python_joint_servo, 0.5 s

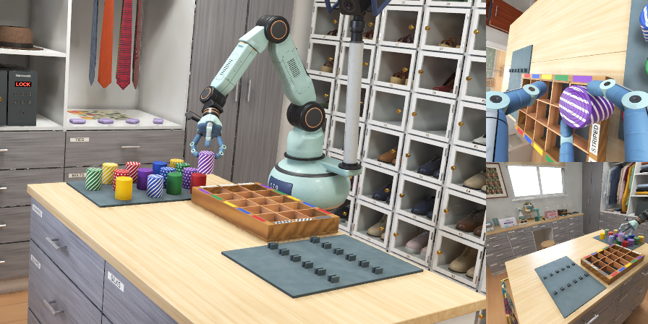R joints 8 20 122 87 45 43, 502 105 179, 44 65 -63, -35 -52 -78, 59, tips 0 -37 147, 33 18 147, -33 18 146. Torso joints 299. Base. Camera 1680 1922 601, -58 -79 -20, -81 57 10
arm.servo_j([0.140, 0.342, 2.129, 1.518, 0.791, 0.754])
arm.gripper.move(0.059)
arm.move_thumb(0.000, -0.037, 0.147)
arm.move_index(0.033, 0.018, 0.147)
arm.move_middle(-0.033, 0.018, 0.146)
torso.move(0.299)
base.move(0.000, 0.000, 0.000)

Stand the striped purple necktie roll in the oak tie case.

arm.servo_j([0.014, 0.284, 2.300, 1.563, 0.812, 0.596])
arm.gripper.move(0.044)
arm.move_index(0.027, 0.018, 0.146)
arm.move_middle(-0.027, 0.017, 0.145)
